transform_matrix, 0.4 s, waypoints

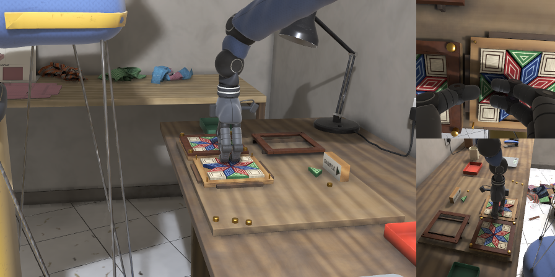R 487 123 41, 1 2 -100, -16 -99 -2, 16, tips 0 -21 159, 15 18 160, -15 18 160. Camera 3 -1044 497, 33 89 -30, 94 -34 3
matrix: 0.987 -0.161 0.011 0.487 -0.161 -0.987 0.016 0.123 0.009 -0.018 -1.000 0.041; gripper: 0.016; thumb: 0.000 -0.021 0.159; index: 0.015 0.018 0.160; middle: -0.015 0.018 0.160

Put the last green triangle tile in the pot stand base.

matrix: 0.987 -0.161 -0.003 0.488 -0.161 -0.987 -0.001 0.123 -0.002 0.002 -1.000 0.085; thumb: 0.000 -0.020 0.159
